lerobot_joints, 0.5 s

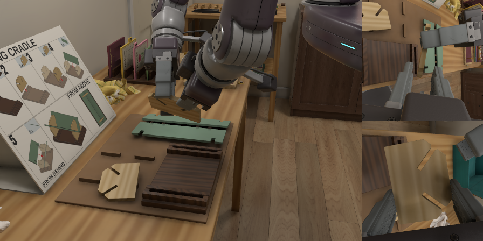R joints -4 36 41 81 82 45 -56, 482 -5 189, 13 71 -70, 17 68 72, 77. L joints 9 52 -4 121 -95 -53 68, 446 72 231, 17 -78 -61, -46 -61 65, 30. Torso joints 808. Base. Camera 567 754 487, -14 -90 -41, -99 15 0
{"right_j1.pos": -3.8, "right_j2.pos": 36.0, "right_j3.pos": 40.9, "right_j4.pos": 80.7, "right_j5.pos": 81.8, "right_j6.pos": 44.7, "right_j7.pos": -56.1, "right_grip.pos": 82, "left_j1.pos": 9.2, "left_j2.pos": 52.4, "left_j3.pos": -4.0, "left_j4.pos": 121.1, "left_j5.pos": -94.8, "left_j6.pos": -52.8, "left_j7.pos": 68.0, "left_grip.pos": 32, "t1.pos": 808.1, "forward.pos": 0.0, "left.pos": 0.0, "turn_left.pos": 0.0}

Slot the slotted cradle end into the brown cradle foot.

{"right_j1.pos": -3.8, "right_j2.pos": 35.6, "right_j3.pos": 41.1, "right_j4.pos": 80.7, "right_j5.pos": 81.7, "right_j6.pos": 45.3, "right_j7.pos": -57.1, "right_grip.pos": 71, "left_j1.pos": 8.9, "left_j2.pos": 52.7, "left_j3.pos": -3.8, "left_j4.pos": 121.0, "left_j5.pos": -94.4, "left_j6.pos": -52.8, "left_j7.pos": 68.1, "left_grip.pos": 32, "t1.pos": 808.1, "forward.pos": 0.1, "left.pos": 0.0, "turn_left.pos": 0.0}
